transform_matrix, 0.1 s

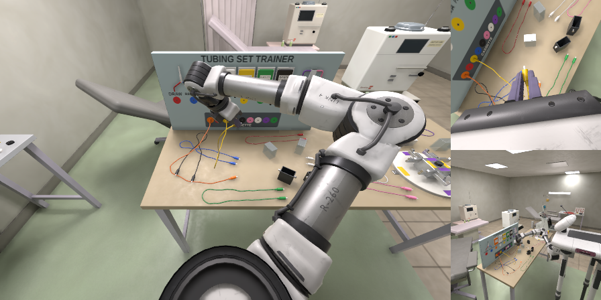R 740 -38 275, 34 -46 -82, -79 -62 2, 11. Base. Head 0 45. Camera 251 0 625, 71 0 -71, 0 -100 0
matrix: 0.517 -0.787 0.336 0.740 -0.642 -0.616 -0.456 -0.038 0.565 0.020 -0.825 0.275; gripper: 0.011
base: 0.000 0.000 0.000
head: 0.001 0.786

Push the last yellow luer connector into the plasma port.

matrix: 0.578 -0.694 0.430 0.744 -0.576 -0.720 -0.388 -0.005 0.579 -0.024 -0.815 0.333; gripper: 0.000
head: 0.003 0.786
